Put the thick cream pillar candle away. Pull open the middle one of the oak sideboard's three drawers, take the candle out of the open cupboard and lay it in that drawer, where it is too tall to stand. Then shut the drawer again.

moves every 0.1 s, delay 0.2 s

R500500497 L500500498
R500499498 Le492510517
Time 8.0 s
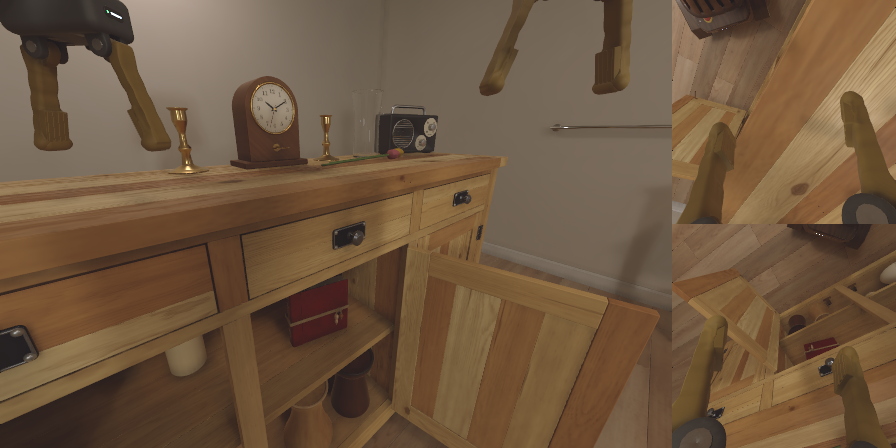C520 R555490323500600500400500508100e561410247 L439504319500600500400500508100e438407250

Le477511518
Le463513518
Le456516519
Le454520520
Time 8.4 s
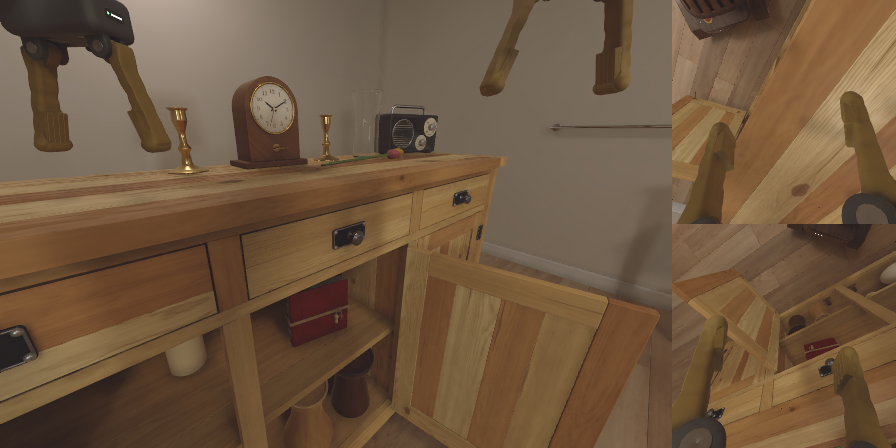C520 R555490323500600500400500508100e561410247 L439504319500600500400500508100e436407251

Le455524521
R499500499501500500460 L500499498500501500500e458527521
R495507504505497500500 L502499493499507500500e469524520
R491516509510493499500 L504498488497514500500e482518518
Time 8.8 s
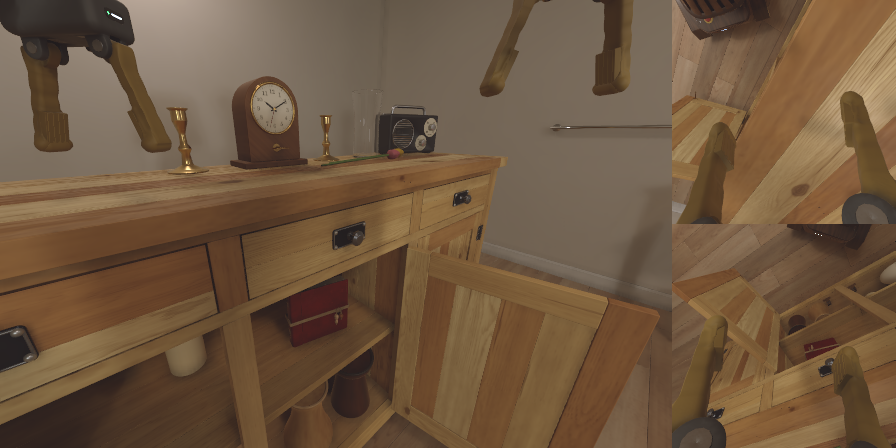C520 R555490323500600500400500508100e561410247 L439504319500600500400500508100e420410251

R487523514514490499500 L507498483496520501500e494513517
R485526517516488500500 L508499481495523501500
R484527518516488501500 L509501480495524501500
R484527519516488502500 L508502480494524502500
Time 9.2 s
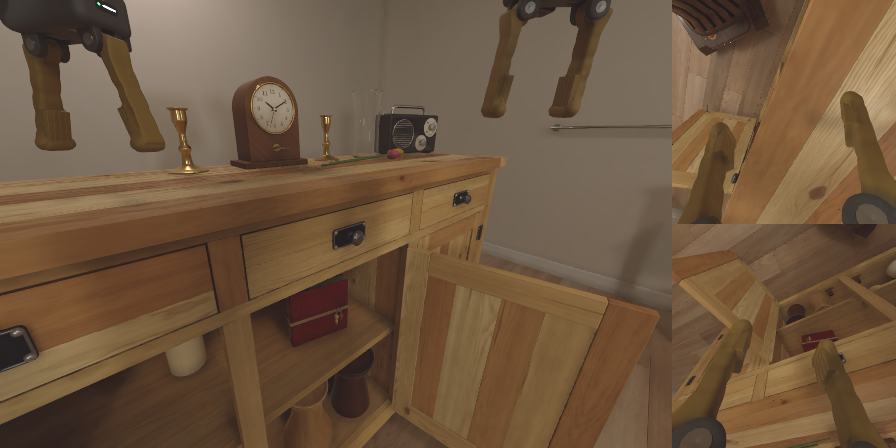C520 R552496327500599511400500500060e560411247 L441504315499600497403500524100e410414252

R484527518516488502500 L509503479494523502500
R484526518516488502500 L509504479494523502500
R484526516517489503500 L509505479495523503500
R483525515517489504500 L509507478495523503500
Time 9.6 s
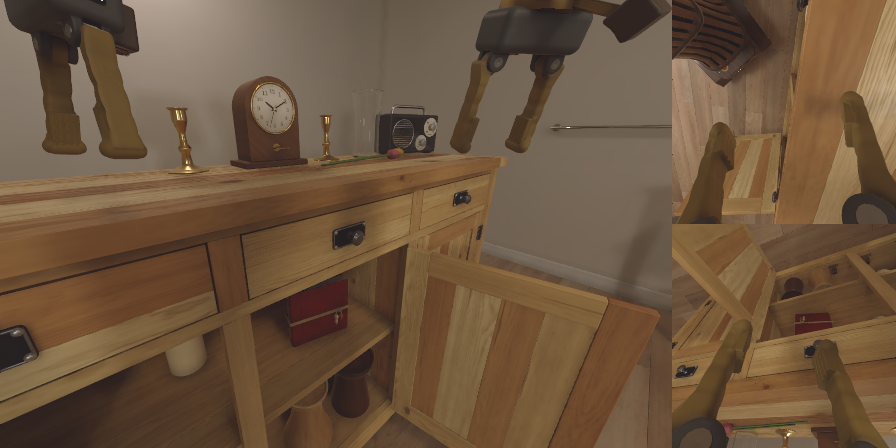C520 R547505334496596528401500486060e560412250 L444505309495599491413501549100e409415253

R484524514517489504500 L509508479495523504500
R484524514516489505500 L509510478494523504500
R484524513516489505500 L508512479494523505500
R484524513516489506500 L508514479494523505500e515510523
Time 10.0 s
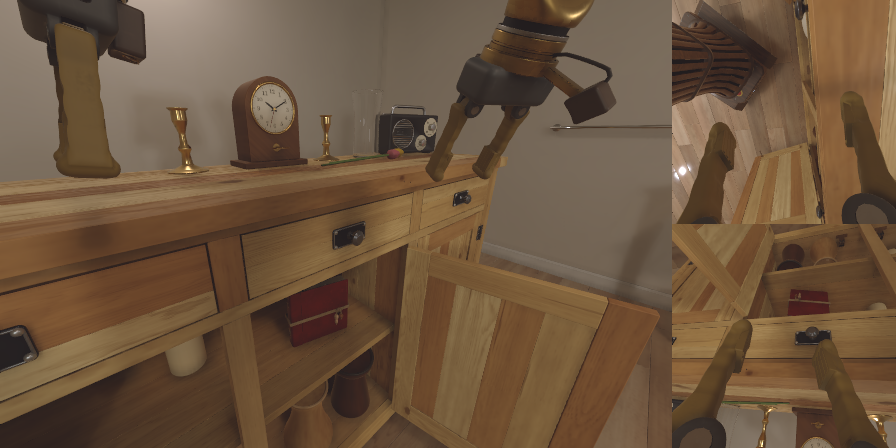C520 R541514340487589544404500473060e561415254 L447507302488598487430501571100e411415254

R483524513516489506500 L508517479495523506500e518511524
R482524513516489507500 L507519480495522506500
R482524513516489507500 L506523481496522507500
R482524513515489508500 L505526483496522508500
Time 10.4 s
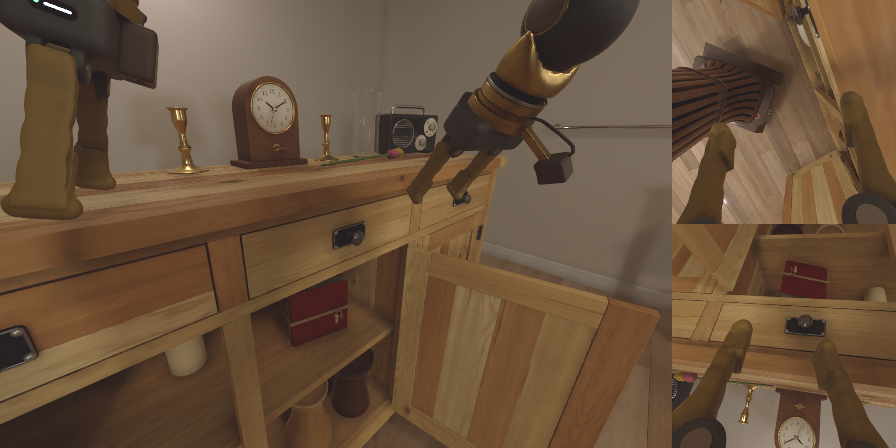C520 R536522345475578557408500461060e565421260 L450513296478596485451503587100e415415257

R481524513515490508500 L503530485497522510500
R481524514515490509500 L501533488497521511500
R479525515515490509500 L498537492498520512500
R478526517514489509500 L495541496499520513500e546527534
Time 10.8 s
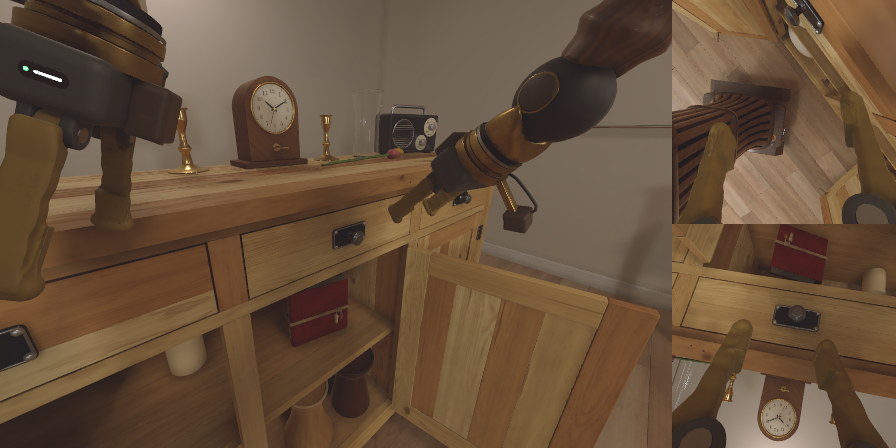C520 R529531350462565566414500450060e573432268 L451522291465593488475503597100e424416262

R476526518513490509500 L491546502501519514500e549534535
R476525518512490509500 L488549507503518515500e551540535
R477522517510492508500 L486546510504515513500
R480517515507494506500 L487539511504511511500
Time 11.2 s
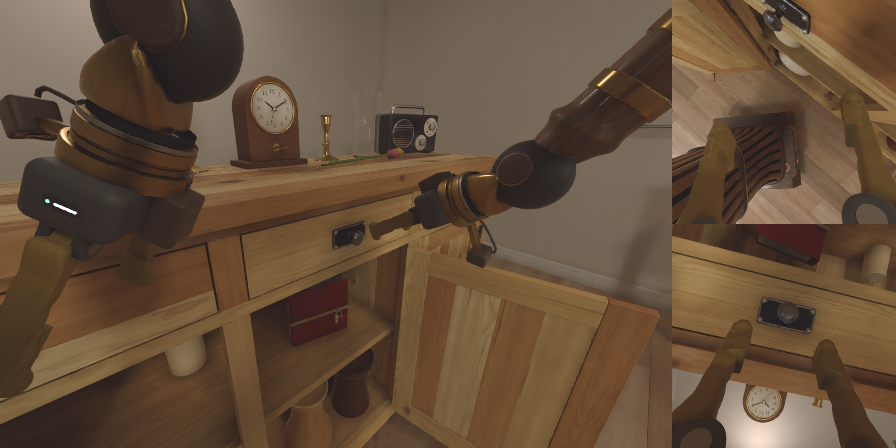C520 R522540356448550569420500440060e581451276 L449536290449586497497502600100e439422271

R486511510 L490525508503507507500
R491504503502499502500
hold
R497498496
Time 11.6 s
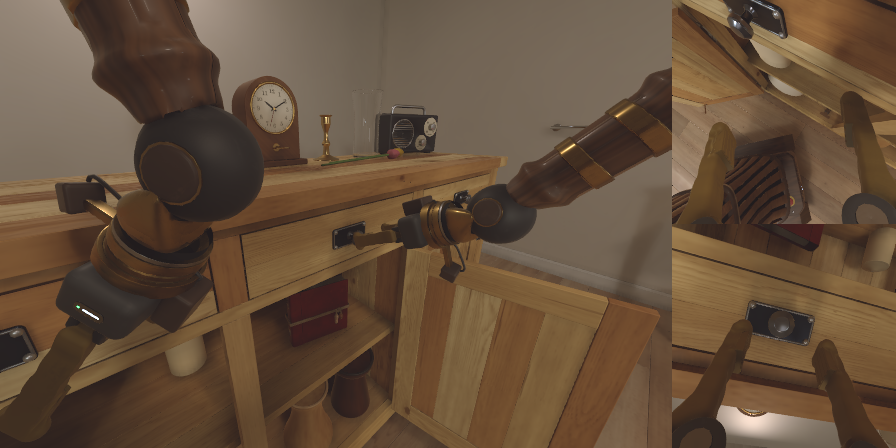C520 R516546362440541569424500435060e584469279 L445549294439579506509499600100e454433278

hold
hold
hold
hold
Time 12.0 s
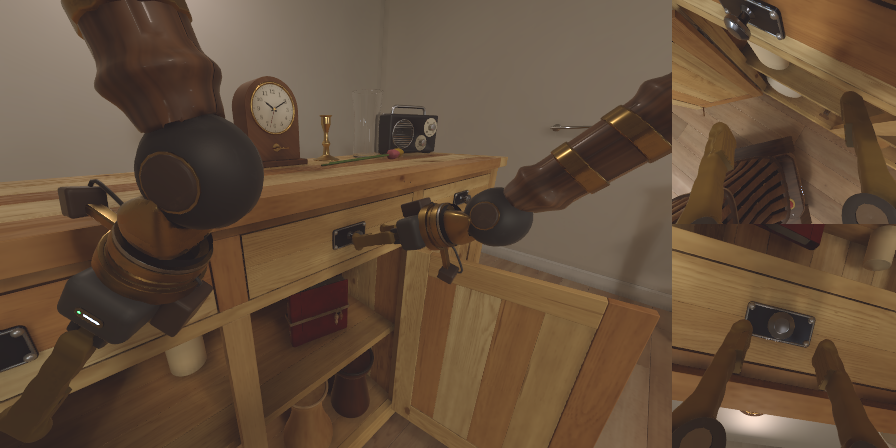C520 R516547362440540569424500435060e584470280 L445549294439579507510499599100e455434278

R498497495 L500499498
L500499497
hold
hold
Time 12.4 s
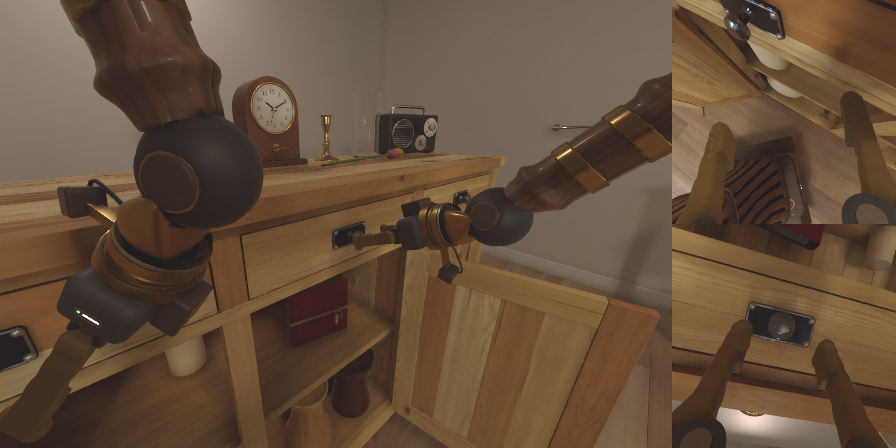C520 R516546362440540569424500435060e584470280 L445549294439579507510499599100e454434278

hold
R492501502
R486504507
R481508512
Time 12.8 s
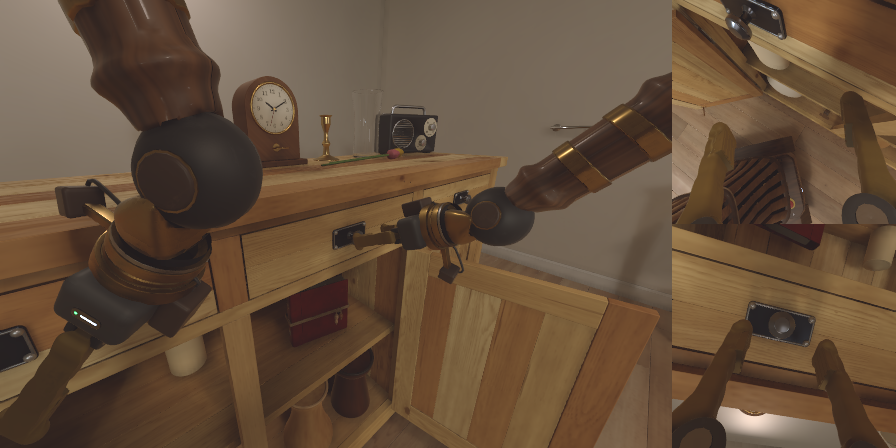C520 R516546362440540569424500435060e584470280 L445549294439579507510499599100e455433278

R481508513
R481508512500499500500
R483506510
R487504505
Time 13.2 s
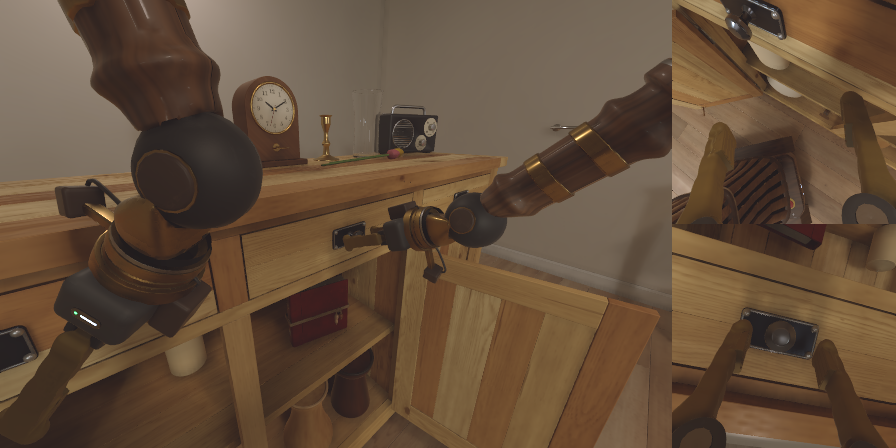C520 R511550368440541569424499435060e580475282 L445549294439579507510499599100e455433278

hold
hold
R497497492501500500460
R497497492501500500460
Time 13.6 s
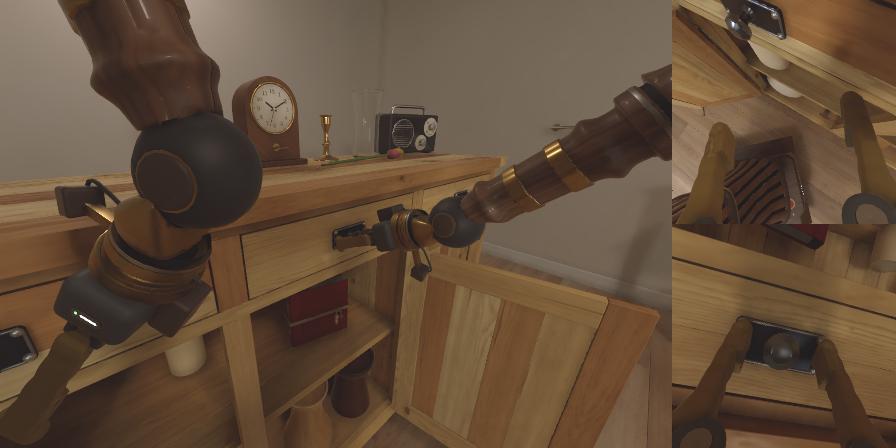C520 R508552372440541569425499434060e576481282 L445549294439579507510499599100e455433278

R497497492500500500460
R496496492500500500460
R496496492500499500470
hold
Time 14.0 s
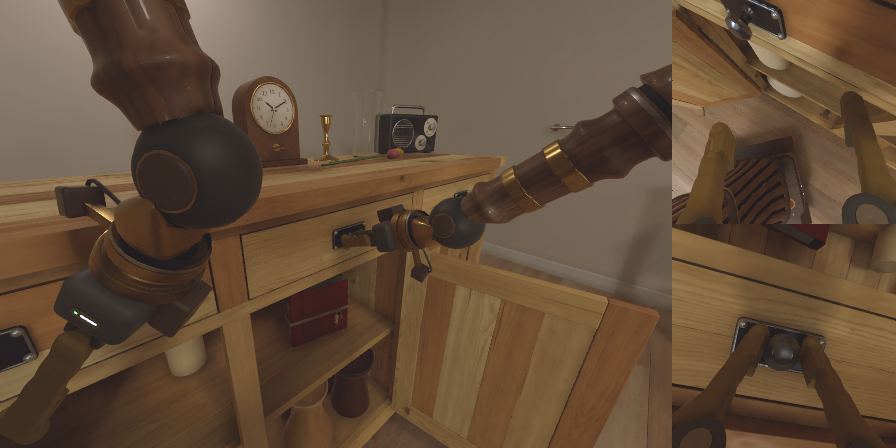C520 R509552372440541569424500435026e576481282 L445549294439579507510499599100e455433278

R497496489
R506496479
R518497467501500501500
R531497453
